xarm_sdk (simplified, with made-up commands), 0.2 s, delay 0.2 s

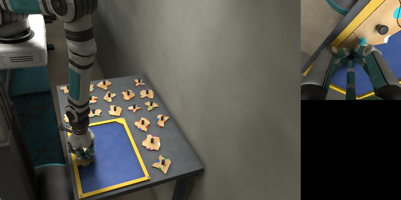R 247 -241 877, 0 0 -100, 99 -12 0, 10, tips 0 -13 145, 13 -4 145, 8 10 145, -7 10 146, -12 -4 145. Base. Camera 219 -977 1751, 31 73 -62, 94 -32 9
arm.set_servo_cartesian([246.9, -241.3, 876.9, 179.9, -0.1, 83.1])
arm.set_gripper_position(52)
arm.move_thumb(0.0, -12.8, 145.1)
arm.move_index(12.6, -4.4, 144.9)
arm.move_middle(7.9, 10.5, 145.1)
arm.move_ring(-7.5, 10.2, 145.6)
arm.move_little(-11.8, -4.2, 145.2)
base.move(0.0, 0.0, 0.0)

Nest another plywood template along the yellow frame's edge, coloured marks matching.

arm.set_servo_cartesian([246.6, -241.6, 875.3, 179.9, -0.1, 83.1])
arm.set_gripper_position(67)
arm.move_thumb(0.0, -14.7, 145.2)
arm.move_index(13.9, -4.6, 144.9)
arm.move_middle(8.4, 11.6, 145.1)
arm.move_ring(-8.1, 11.6, 145.8)
arm.move_little(-13.6, -4.5, 145.2)
